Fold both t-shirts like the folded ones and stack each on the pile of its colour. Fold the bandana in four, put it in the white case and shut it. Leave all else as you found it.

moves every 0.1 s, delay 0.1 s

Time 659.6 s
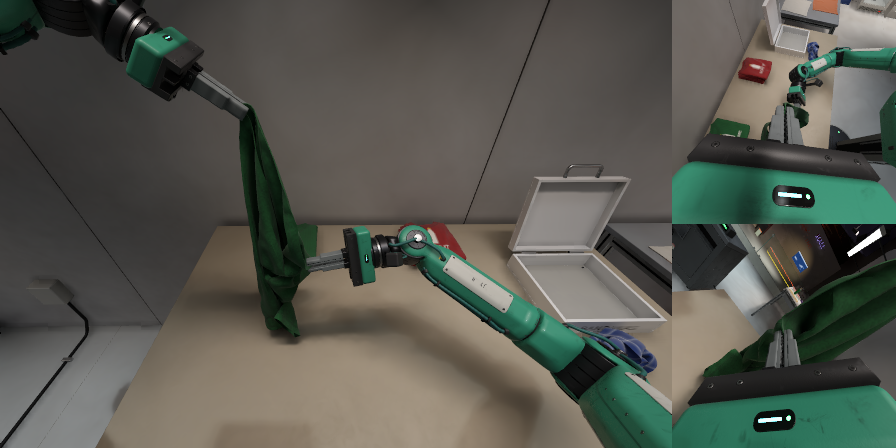C538 R486600340402509483485410541002e611621295 L467531354575564513511507401002e365509277 E500538

R520488502494506494500 L500503498500499500500
R525485503491507493500 L499504498
R527483504490508492500 L499504498
R527482504489508492500 L499504499
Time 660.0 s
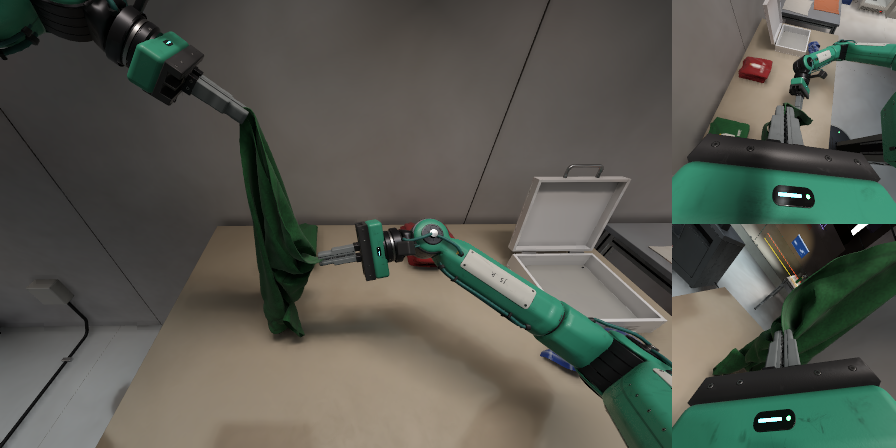C538 R493596341402515490482415550002e619614294 L467532354575564513512507401002e364510276 E500538

R526481504489507493500 L499504499
R525480505488507493500 L499504499
R525479505488506493500 L499503499
R525479504488506493500 L499503498
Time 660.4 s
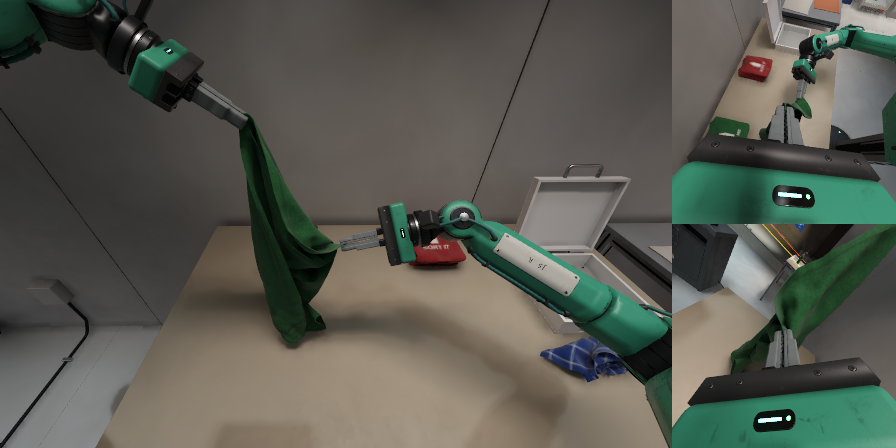C538 R504589344403525497479427566002e629602293 L466535354575564513512507401002e363511277 E500538

R524478504488506492500e516468499 L500503498500501500500
R524477504488506492500 L500503498
R524476505488507492500 L499503499500501500500
R523476505488507493500 L499503499
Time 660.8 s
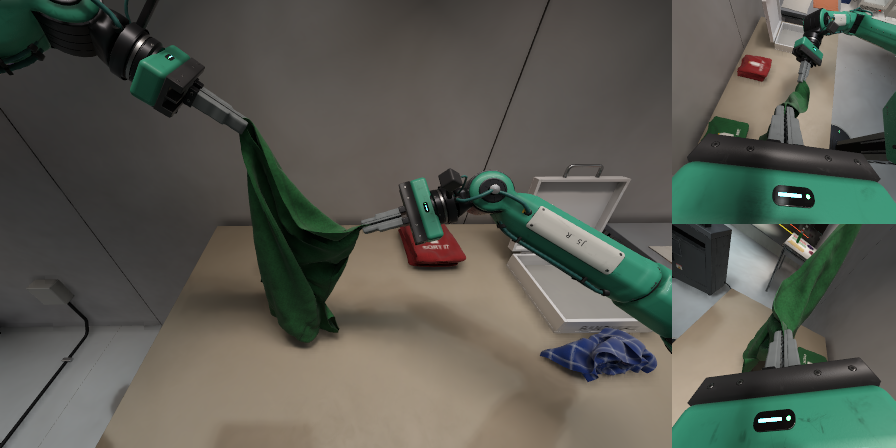C538 R514580346407536501479443579002e636588292 L466536354575564513511506401002e363512277 E500538

R522474505488507493500 L499503498501502500500
R521473504488507493500 L500503498
R518472504489508493500 L500502499500501500500
R516471504489508493500 L499501499499501500500
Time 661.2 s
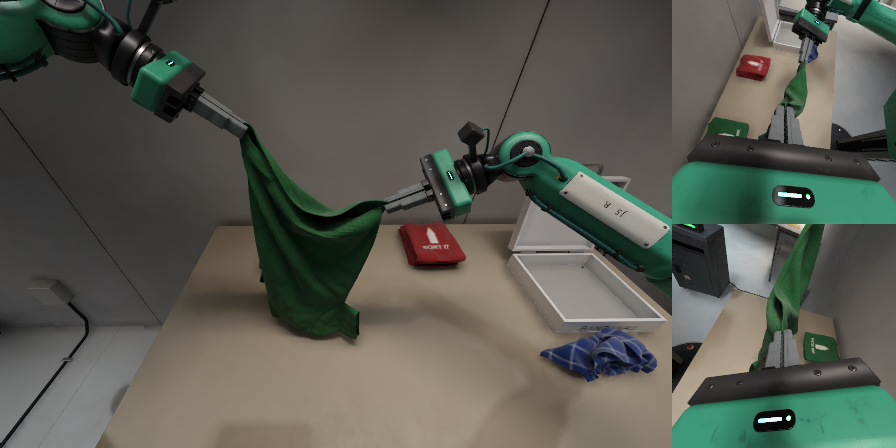C538 R524569348411546503482460590002e639578291 L465538354576564511509507401002e362513277 E500538

R515470504489508493500 L499501498
R514469504489509494500 L499501498500501499500
R513467503489510494500 L499501498499502499500
R511465503489510494500
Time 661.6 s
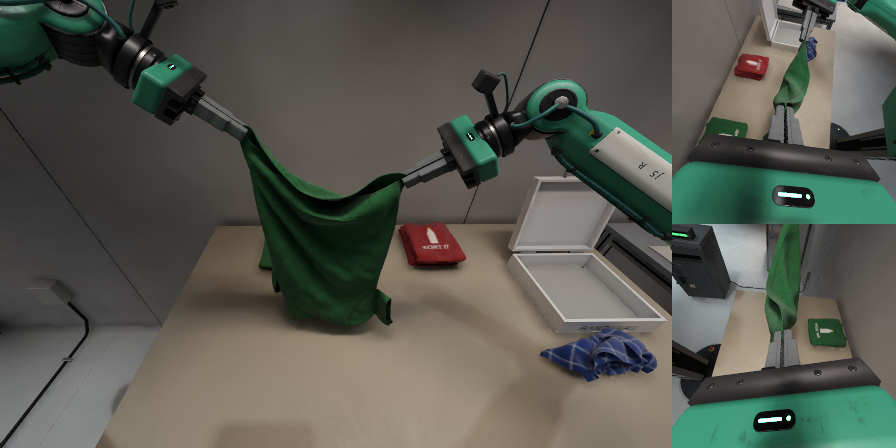C538 R531557351417555505491477597002e640567293 L465539354576564510508506400002e362514278 E500538

R509467503490508495500 L499500499499501500500
R507471502492507496500e493477507 L499500499
R505478501494506497500e495481504 L500500499499501500500
R504484500496505497500
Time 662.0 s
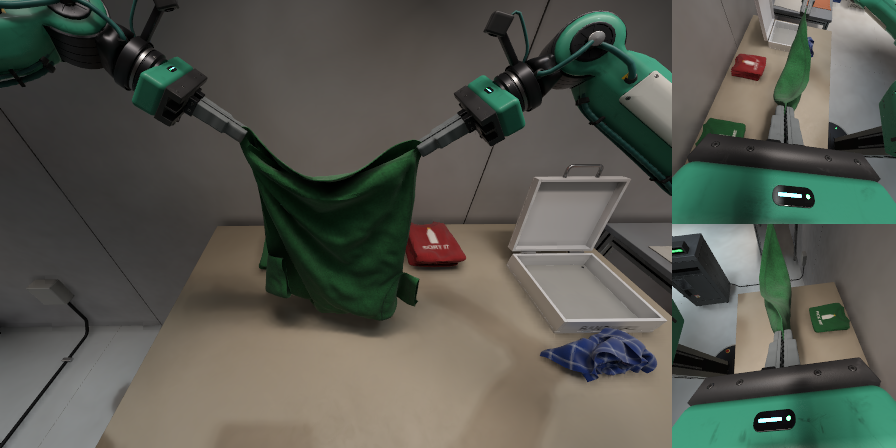C538 R535544352422562507502492600002e637557295 L465540354576564507506504400002e362515279 E500538

R502492500
hold
hold
R500499498
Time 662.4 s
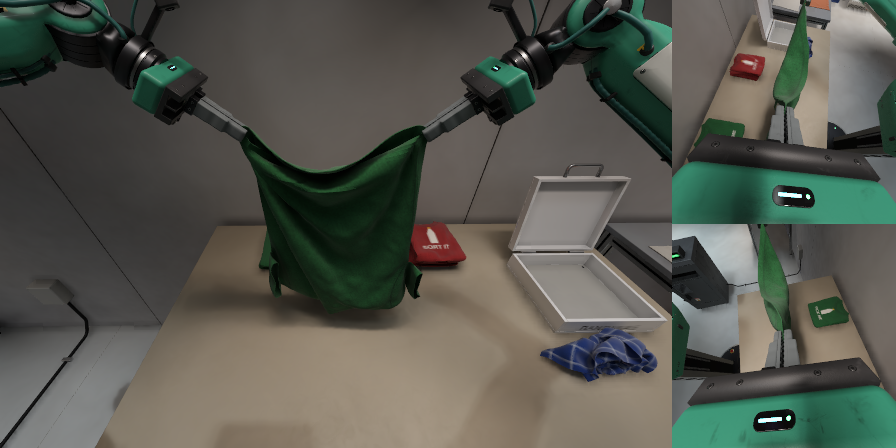C538 R536539353424564508507496600002e637553296 L465539354577564506505504400002e362515279 E500538

hold
hold
hold
hold
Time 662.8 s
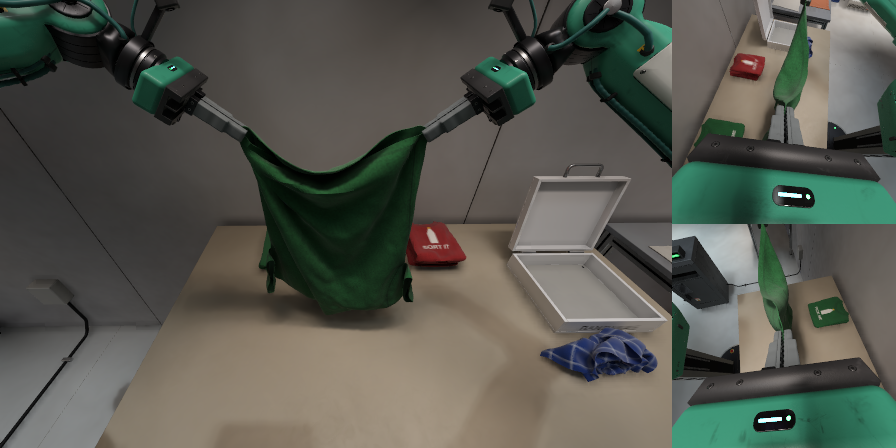C538 R536539353424564508506495600002e637553296 L465539354576564506505504400002e362515279 E500538

hold
hold
hold
hold
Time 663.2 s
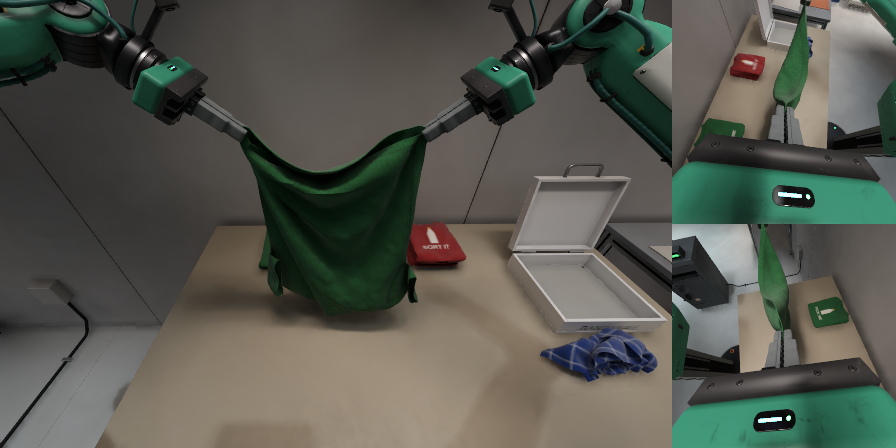C538 R536539353424564508506495600002e637553296 L465539354576564506505504400002e362515279 E500538

hold
hold
hold
hold
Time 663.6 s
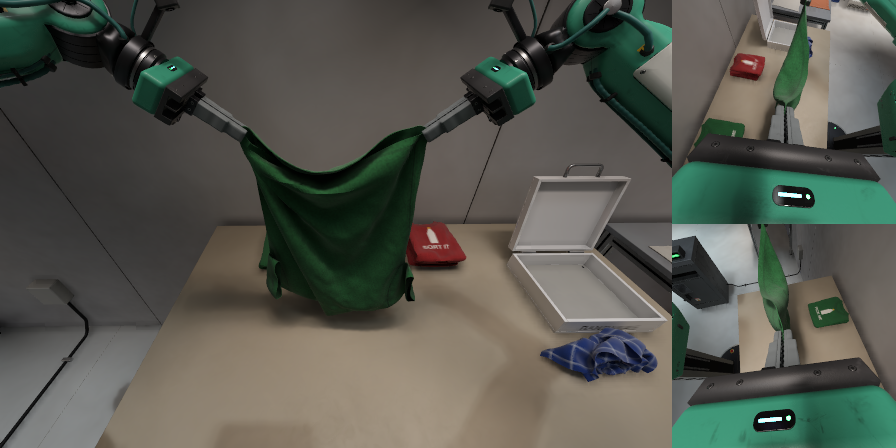C538 R536539353424564508506495600002e637553296 L465539354576564506505504400002e362515279 E500538

hold
hold
hold
hold
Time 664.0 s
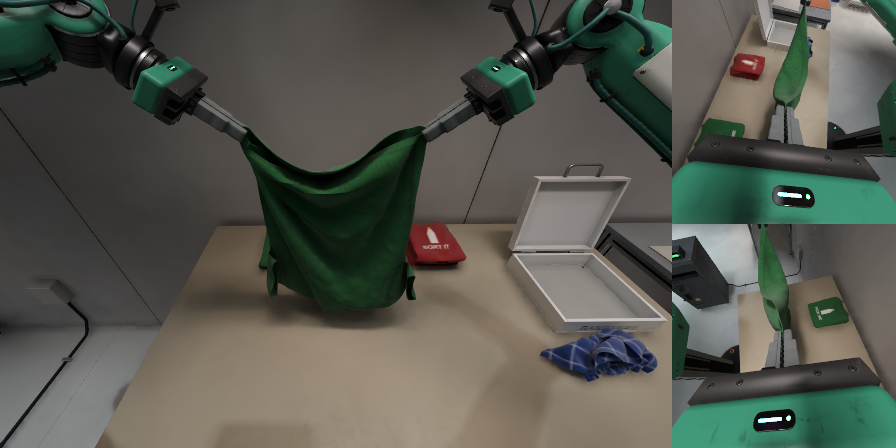C538 R536539353424564508506495600002e637553296 L465539354576564506505504400002e362515279 E500538

hold
hold
hold
hold
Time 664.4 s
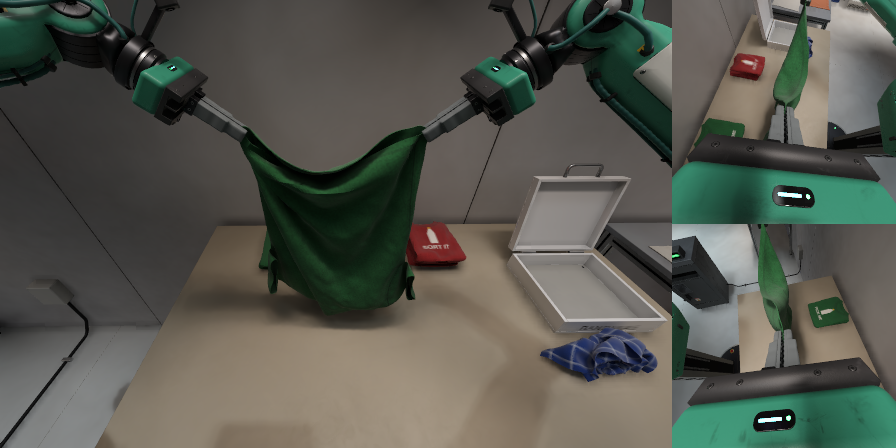C538 R536539353424564508506495600002e637553296 L465539354576564506505504400002e362515279 E500538

hold
R501500499499500499500 L498500498500500501500e502496501
R502500499499500498500 L497501498500500502500
R504501499500500497500 L496501498500500504500
R505502499500500495500 L494503499500500505500
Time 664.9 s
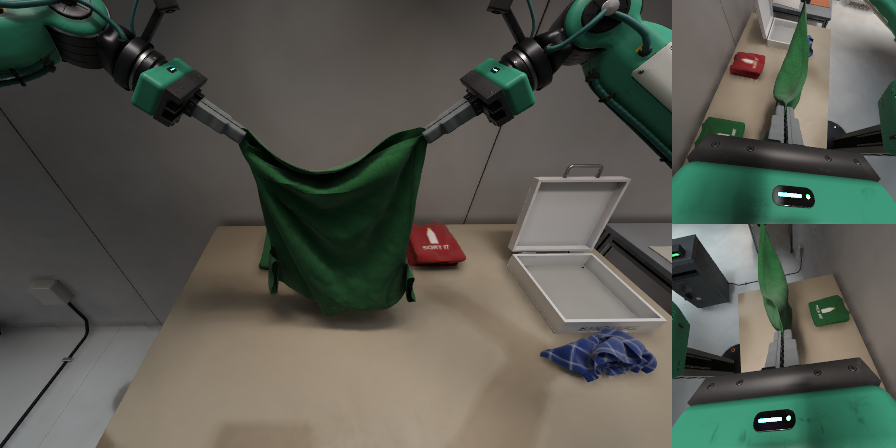C538 R536540353425565507506496600002e636553296 L464540353576565506505504400002e362514278 E500538

R506502499499500495500 L494502499500500505500
R505502499499500495500 L494502499500500505500
R505502500499500495500 L495502499500500505500
R504501500500500496500 L496502498500500505500
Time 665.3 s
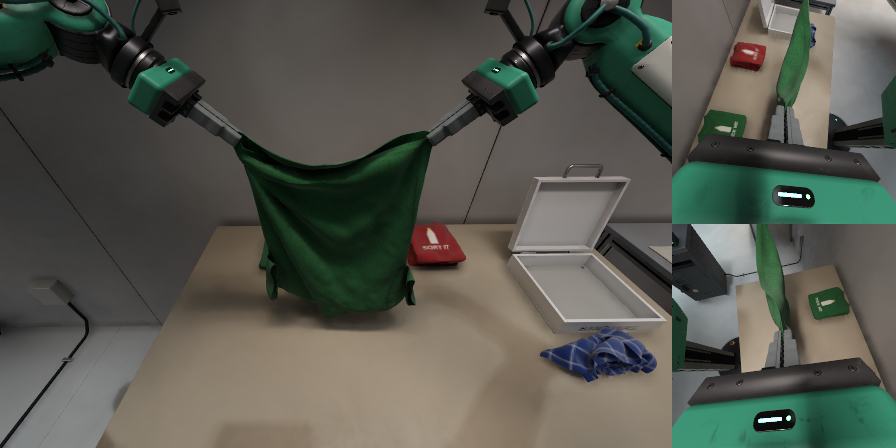C538 R538541353429570506506497600002e636551296 L462541354571570506505504400002e363512278 E500538

R503501499500500497500 L496501498
R503500498500500498500 L497500498500500502500
L498500499
L500500499500500501500
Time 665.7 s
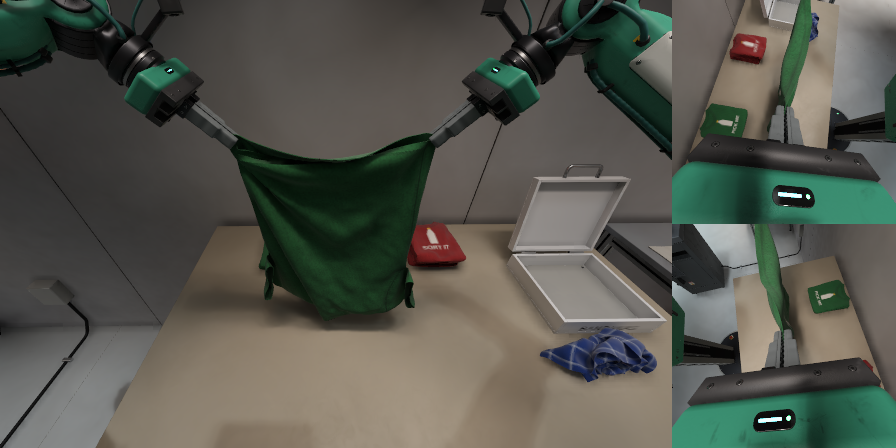C538 R540542353433574506505497600002e635550297 L460542354567574506505504400002e364511278 E500538

R500500499
hold
hold
hold
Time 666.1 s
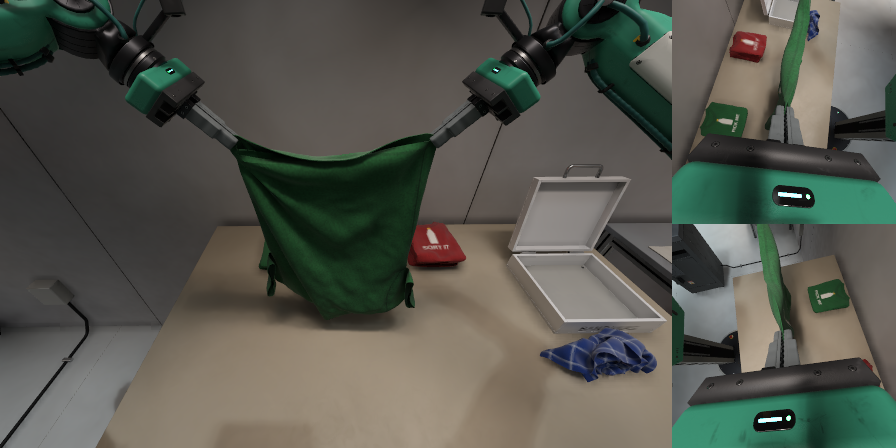C538 R540542353433574506505497600002e635550297 L460543354566575506505504400002e364511278 E500538

R499498498
hold
hold
hold
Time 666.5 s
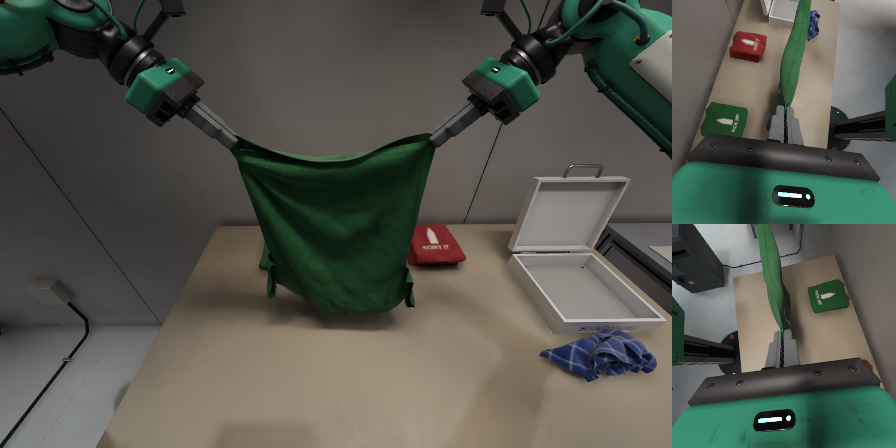C538 R540542353433574506505497600002e635550297 L460543354566574506505504400002e364511278 E500538

hold
hold
hold
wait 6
B500496500
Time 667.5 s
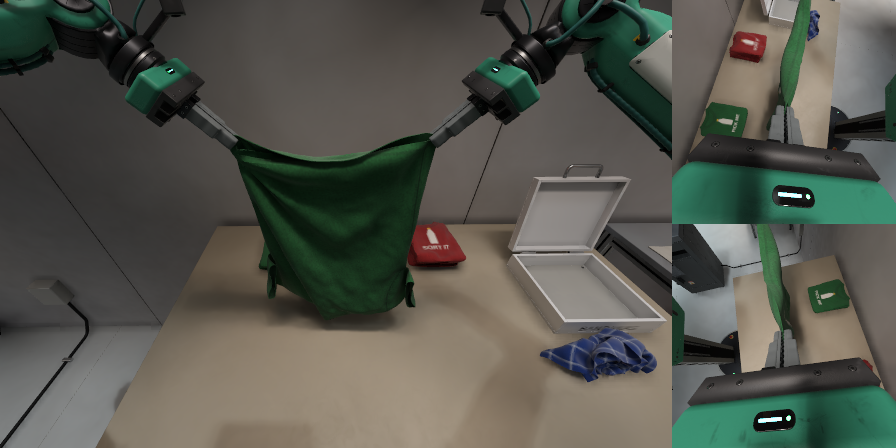C538 R540542353433574506505497600002e635550297 L460543354566574506505504400002e364511278 E500538

B500487500
B500474501
B500461501
B500450500
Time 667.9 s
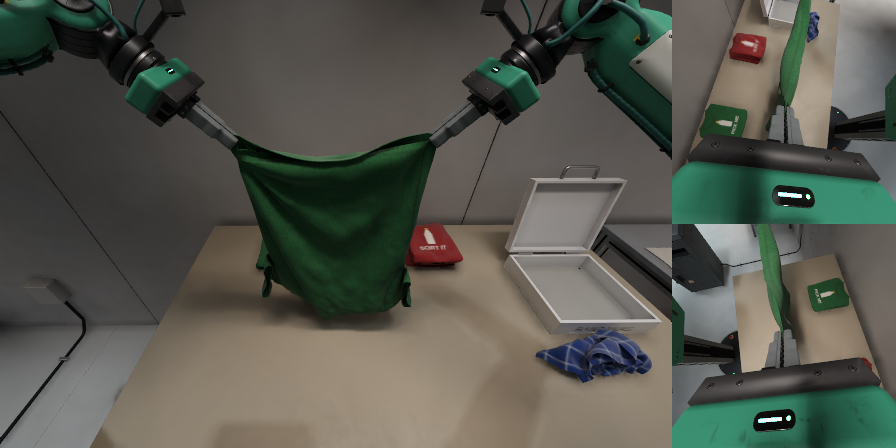C538 R540542353433574506505497600002e638550297 L460543354567574506505504400002e366511278 E500538

B500443500
B500438500
B500436500
B500437500
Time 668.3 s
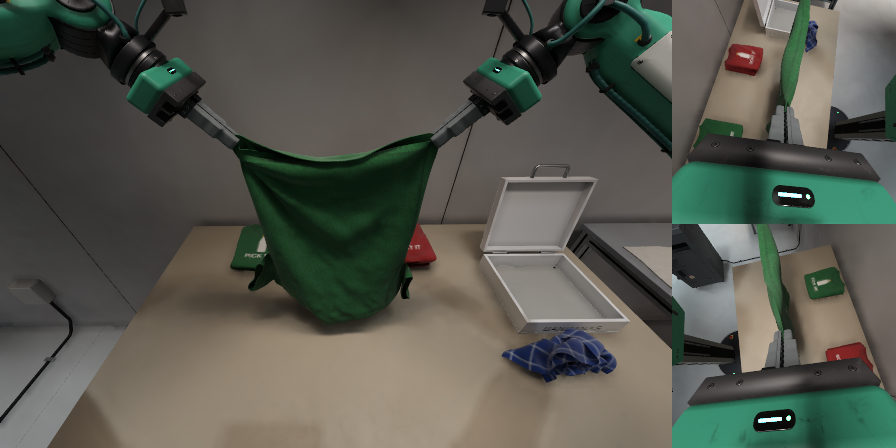C538 R540542353433574506506497600002e635550297 L460542354566575506505504400002e364511278 E500538

B500442500
B500449500
B500459500
B500470500
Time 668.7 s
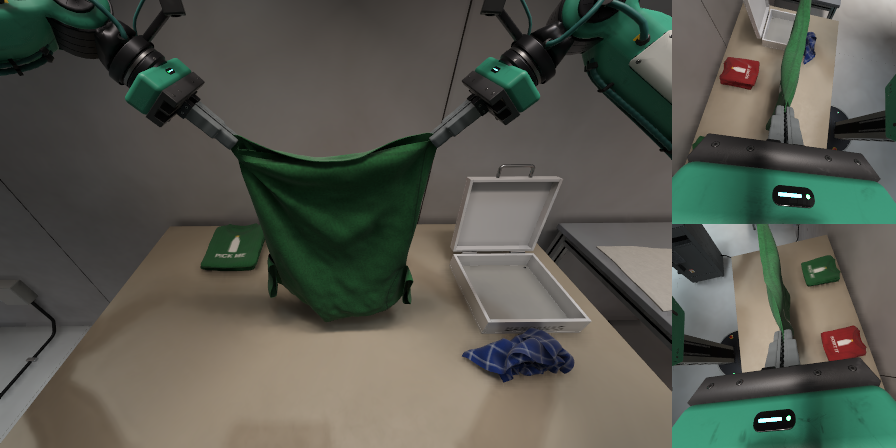C538 R540542353433574506505497600002e634550297 L460542354566575506505504400002e363511278 E500538

B500483500
hold
hold
hold
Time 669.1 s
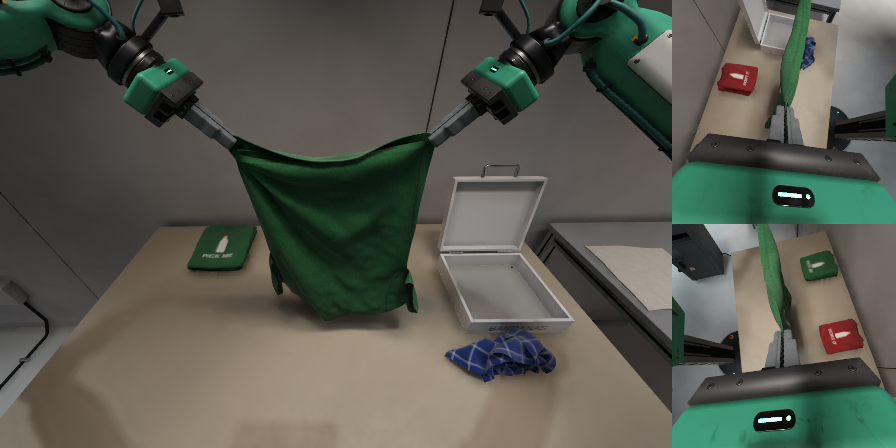C538 R539542353433574506505497600002e634550297 L459542354566575506505504400002e363511278 E500538

hold
R504500498500500500500
hold
R500499499
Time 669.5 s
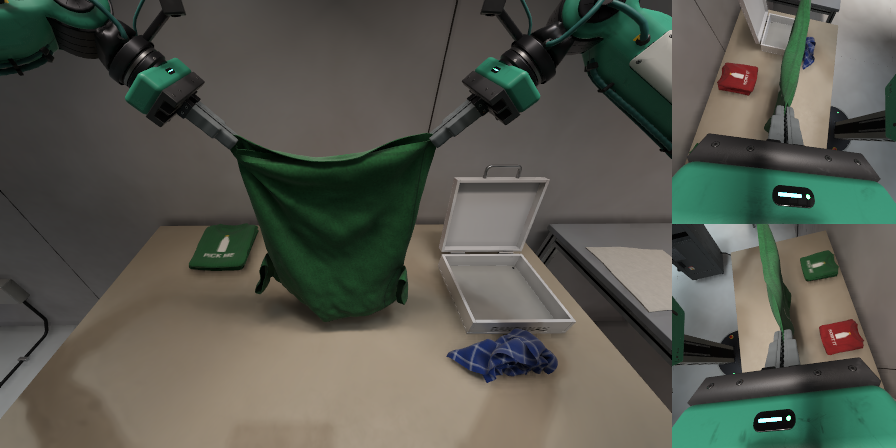C538 R540542353433574506505497600002e635550297 L460542354566574506505504400002e364511278 E500538

hold
hold
hold
hold
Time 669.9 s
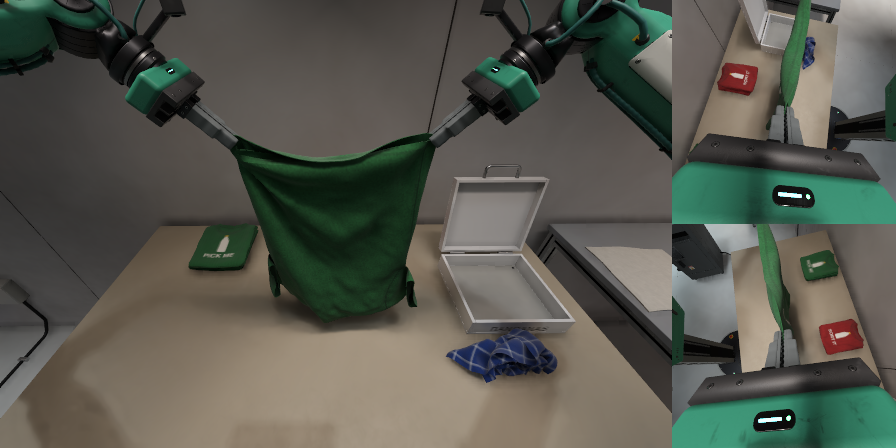C538 R540542353433574506505497600002e635550297 L460543354566574506505504400002e364511278 E500538

hold
hold
hold
hold
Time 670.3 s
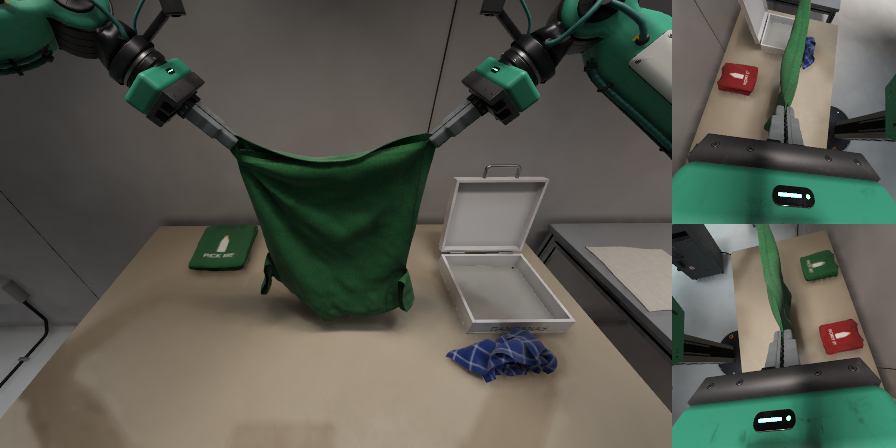C538 R540542353433574506505497600002e635550297 L460543354566574506505504400002e364511278 E500538

hold
hold
hold
hold
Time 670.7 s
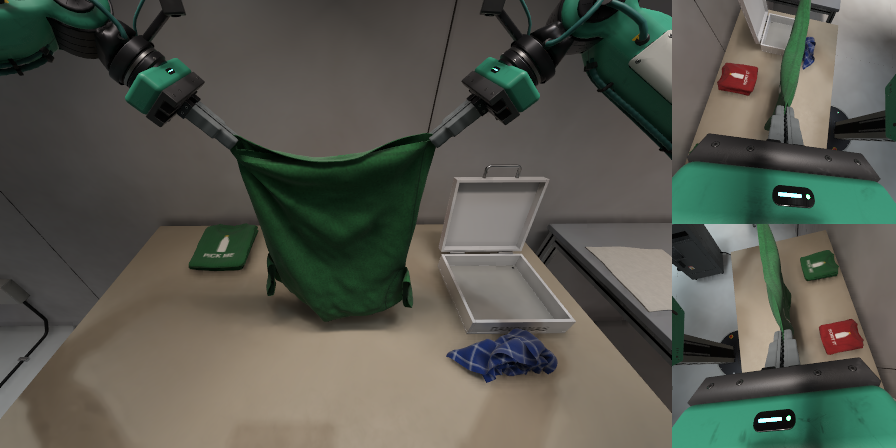C538 R540542353433574506505497600002e635550297 L460543354566574506505504400002e364511278 E500538

R493500494500502500500 L493499502501503500500
R485500489500505500500 L484500505502505500500
R475500485501508499500 L474500509502508500500
R468500481501509499500 L468500511503511501500
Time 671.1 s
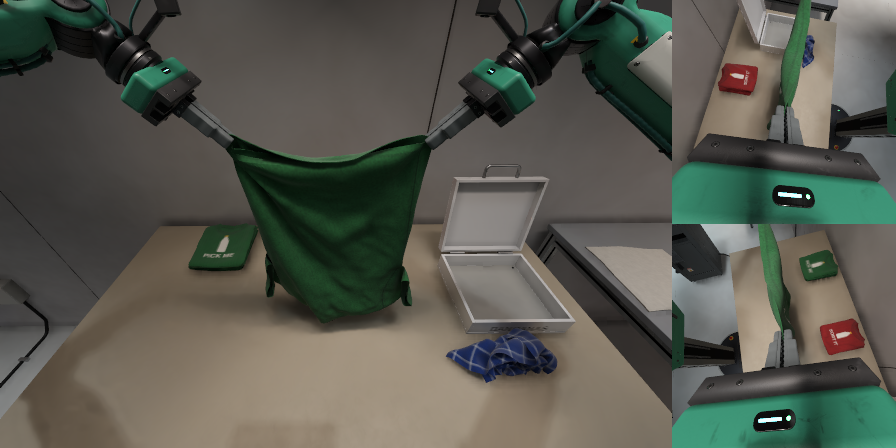C538 R537542352433574508509497600002e635550297 L457543355567574505501505400002e363513279 E500538

R465500479500510500500 L467501513504512501500e499510509
R466500479499511501500 L469501513505512500500e501508509
R466500479498511501500 L471500512505511500490
R466500479498510502500 L473500512505511500500
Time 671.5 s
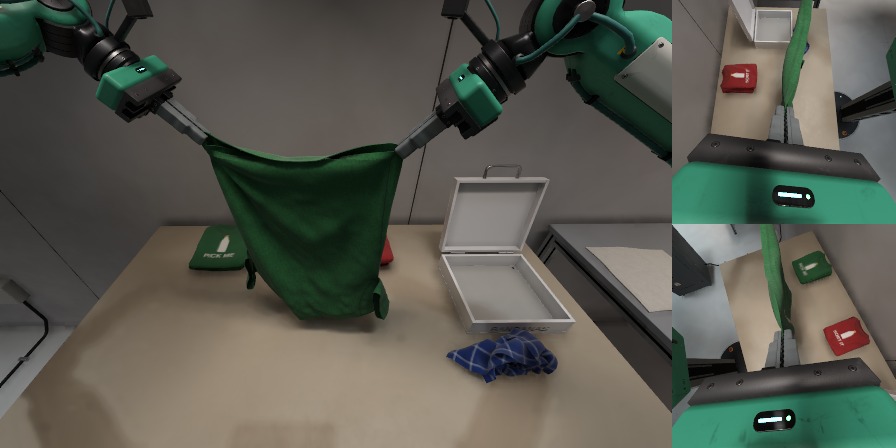C538 R523543344436575518523497597002e633545299 L444543361567574498485511402002e362517281 E500538

R465500480496509502500 L475500512507511500500
R464500481495509503500e480485513 L477501512508510500500
R464500480494509503500e480483512 L478500512508509500500
R465499480493509503500 L480500511508510500500
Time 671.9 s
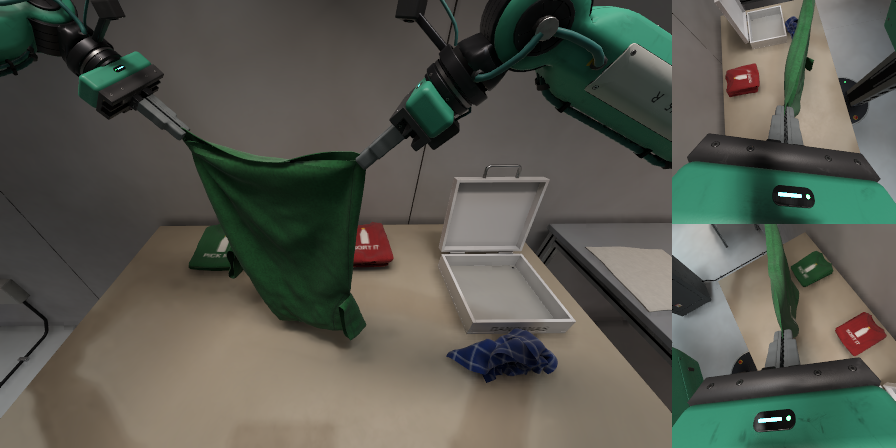C538 R508544336437574523537503593002e625539304 L433543367567574494470520407002e362521284 E500538

R465499480492509504500 L482500511509510500500
R464500481492509504500 L483500512509509500500
R464500481493509504500 L483500513508509500500
R464500480493509504500 L484499512508509500500
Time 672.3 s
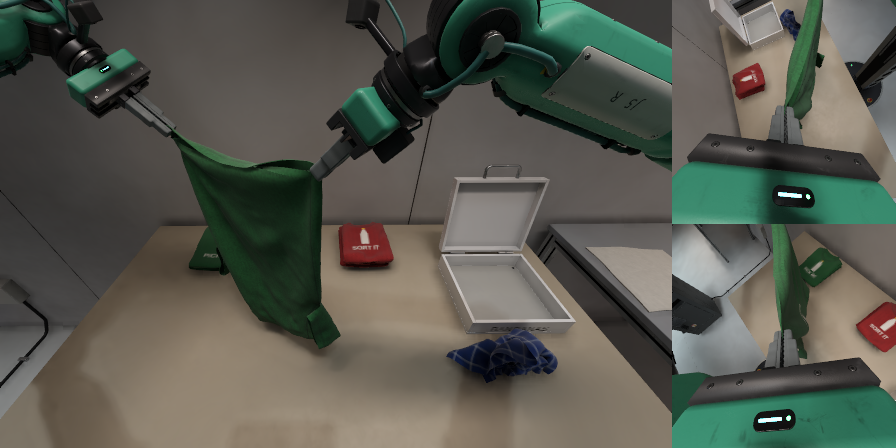C538 R492544329437574523549514586002e615532310 L424544373566575494457531415002e363523288 E500538

R465500481492509504500 L485500511508509501500
R465499481492509504500 L486499510509509501500e509500511
R464499482492509504500e467483507 L487499509509509501500
R464500483492509505500 L489499509509510501500
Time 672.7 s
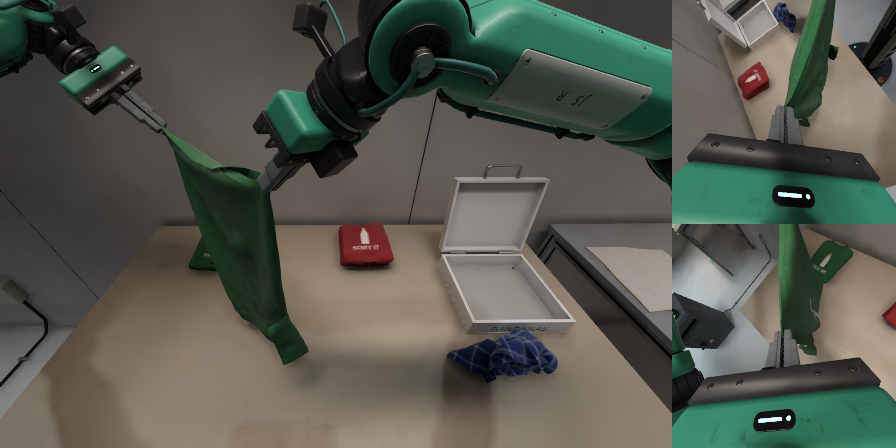C538 R476544322436573524559526576002e602525314 L418544378565575494446541426002e366525291 E500538

R463500484492510505500 L490500508508510501500
R463500486491510504500 L492500507508510500500
R463500487491509504500 L493500505509510500500
R463499487492509505500 L494500504509510500500
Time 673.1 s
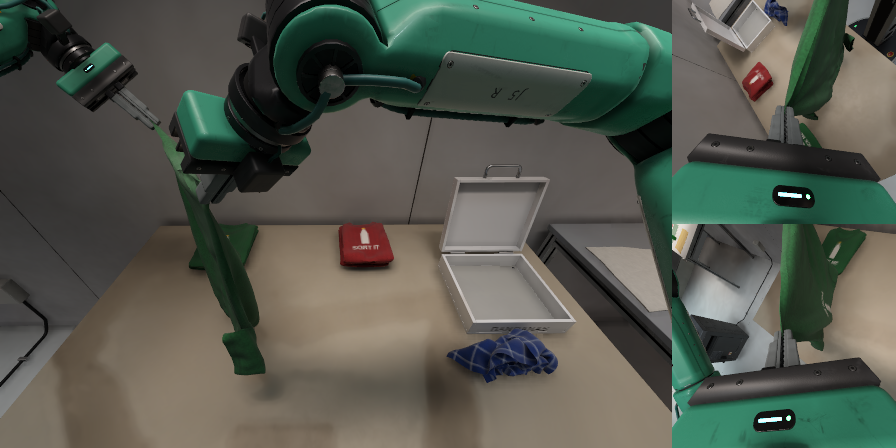C538 R460545316436573524567539563002e586518317 L413544383564576494436549440002e369525295 E500538

R462499487492509505500 L495499503509509501500
R462499488491509504500 L496500502509509501500
R463500489491509504500e462493499 L496500502510510501500
R462500490491509505500 L496500503510510500500
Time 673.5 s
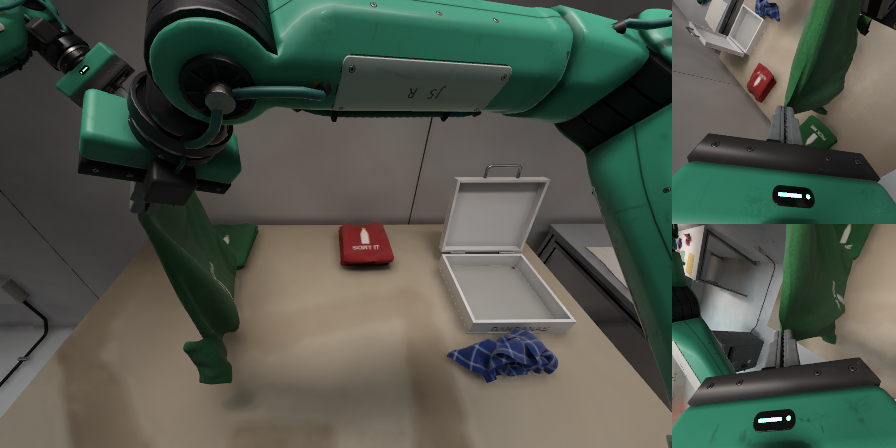C538 R443545311435572524572550548002e570514318 L410545385563577495429556457002e370527297 E500538

R462500491491509505500 L498499502510510500500
R462500491491509505500 L498500502510510501500
R462500491491510505500 L498500501510510501500
R462500492491509504500 L499499500510510501500
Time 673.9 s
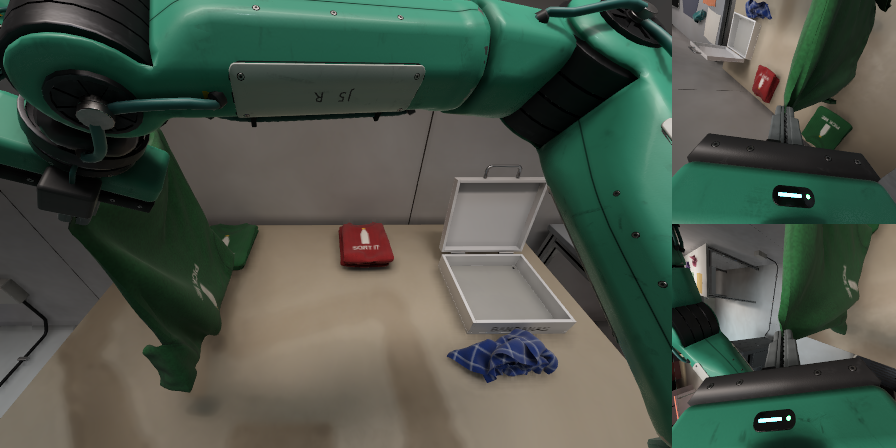C538 R427546308433571523574560531002e554512316 L408546386563578497424560477002e370528298 E500538

R466499493491508504500 L499499500509509501500
R471499494492507504500 L500500500508507501500
R479499496494505503500 L502499499506506500500
R486499497497504502500 L502498498505504500500
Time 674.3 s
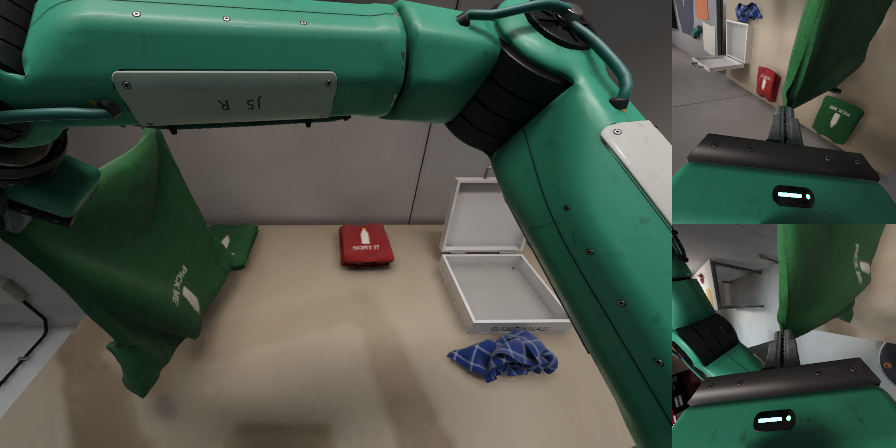C538 R411546306432570522573567513002e539513314 L407546387562579499421562495002e370529298 E500538

R493499498
R499499497499501501500
L502499499
L502499499
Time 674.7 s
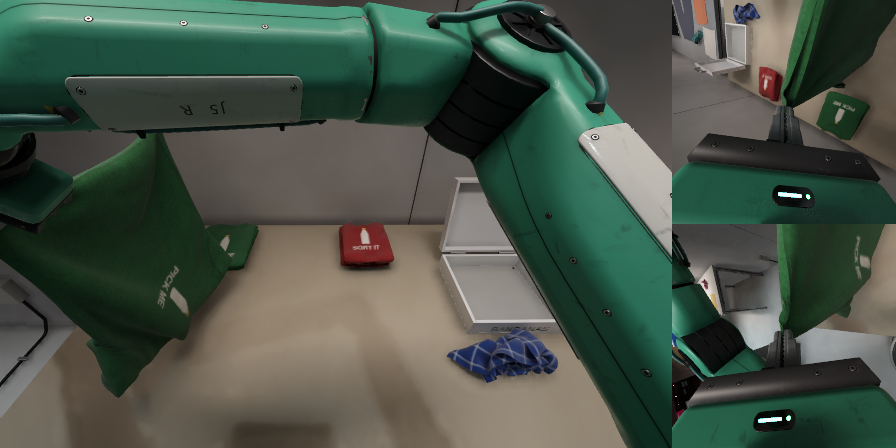C538 R407546305432570523573568508002e535513313 L407546387562579500421562500002e369529297 E500538

hold
R501499499
R502499499
L502498498
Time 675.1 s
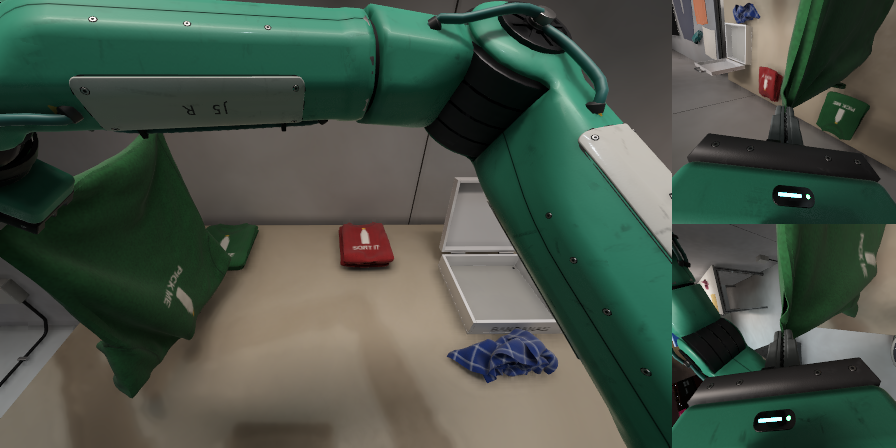C538 R407546306432569523572569508002e535513313 L407546387562579500421562500002e369529297 E500538

Le504497503
R502499499
hold
hold
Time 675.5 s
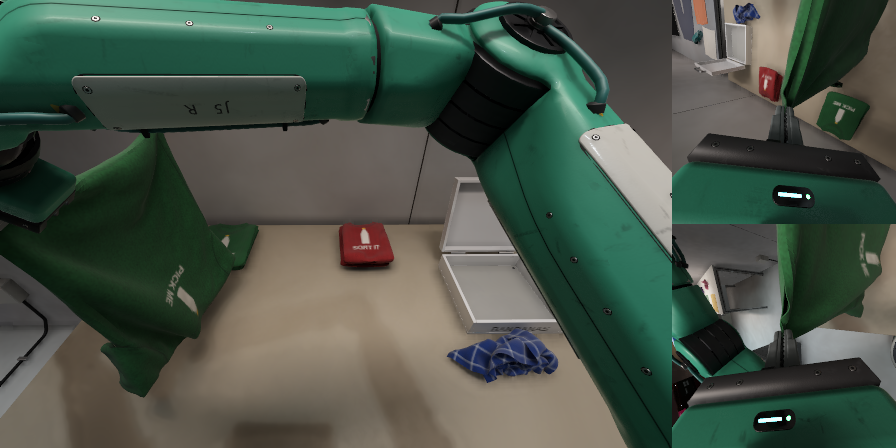C538 R407546306432570523572568508002e536513313 L407546387562579500421562500002e369528297 E500538

hold
hold
hold
hold
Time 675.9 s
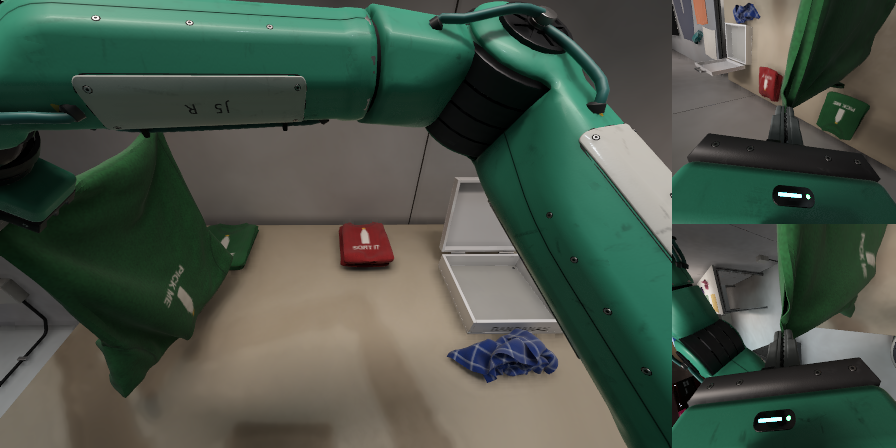C538 R407546306432570523572568508002e536513313 L407546387562579500421562500002e369528297 E500538

R506507498501500500500 L506507498500501502500
R510516498501500499500 L510516499500501505500
R515525498501500498500e508504505 L515526500500500507500
R519531498500501498500e510505506 L519531500501500508500
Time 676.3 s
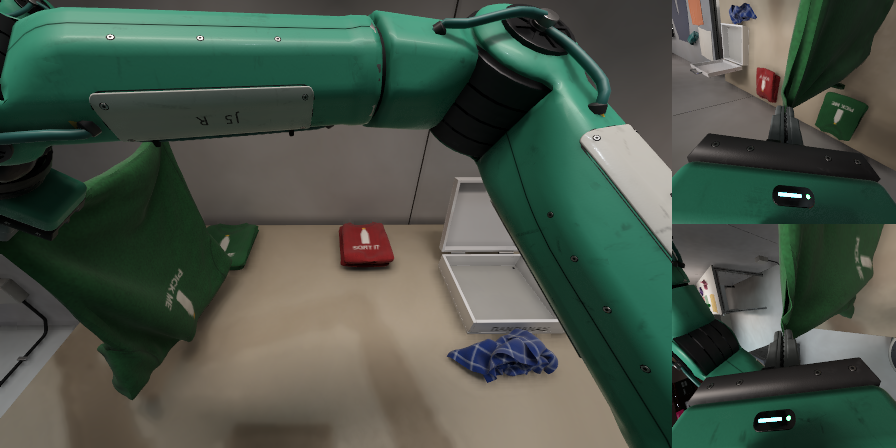C538 R409549306432570523573568509002e537514314 L409549387559581499419559500002e369529297 E500538

R522535499500501497500e512508508 L522534499501500509500
R523535499500500497500e512510509 L524534499500500509500
R524534498500500497500 L525533499500500509500
R526533499500500497500 L526532500500500509500
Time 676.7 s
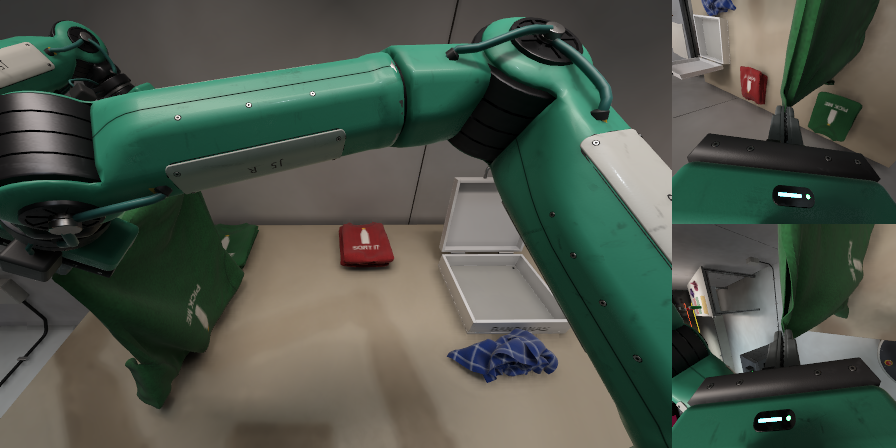C538 R417564306435572524575565509002e542516317 L418564387549587500413549501002e369530297 E500538

R527532499499501497500 L526531499500500509500
R527531499499501497500 L527530499500500509500e512500511
R527531498500500497500 L528530499501500508500e514499513
R528531498500500497500 L528529499501500508500e515500514
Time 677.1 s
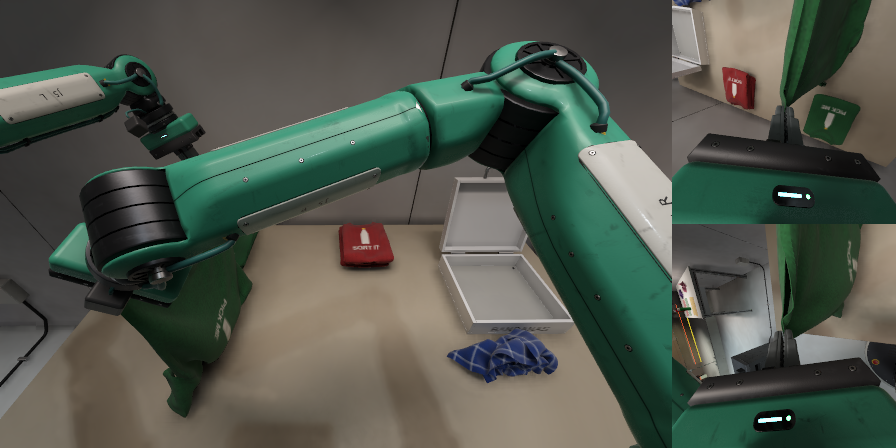C538 R428578305438575524578562508002e549521320 L428578387537593500407537501002e372531301 E500538

R528529499499500497500 L528529499500500508500e517501516
R529529499499500497500 L528529499500500508500e519502517
R529530500499500497500 L529530499500500507500e520503517
R529530499500500497500 L529529500500500506500
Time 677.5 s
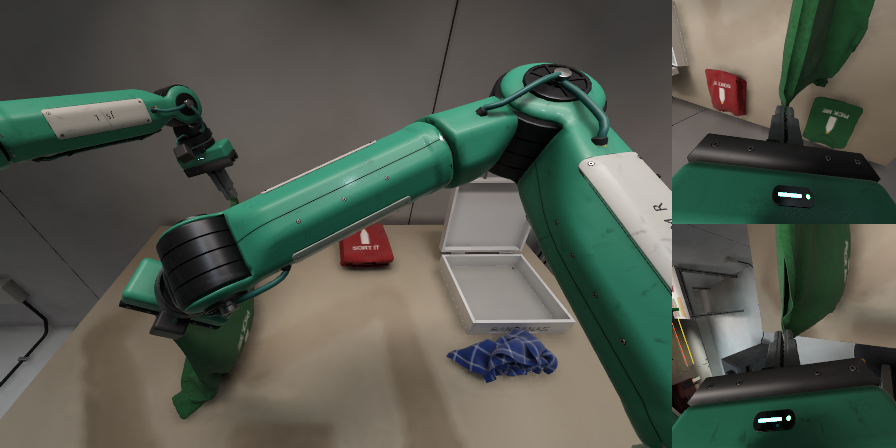C538 R439591305441577523580559507002e556525323 L439591387526597500403526501002e378531306 E500538

R528530499500501497500e516512505 L529528499500500506500
R528530499500501497500e516513505 L528529499501500506500
R529530499500500497500e518515505 L528528499501500505500
R529530499500500497500e519516505 L529529499500500505500
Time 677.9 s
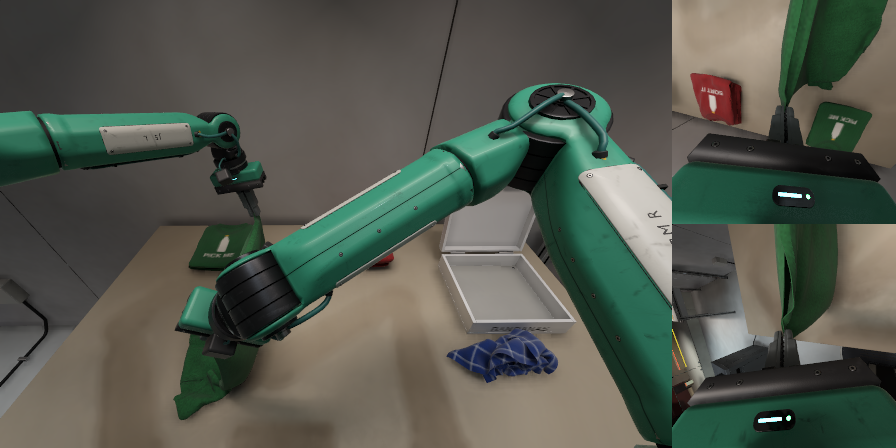C538 R451604305444580523583556507002e563531325 L451604387517599500401517501002e387532313 E500538

R529530499499500497500e519518504 L530529499500500504500
R529529499e520518503 L530528500501500504500
R530529499500501498500 L529528500501499504500
R530528499500501497500 L529528499500500505500
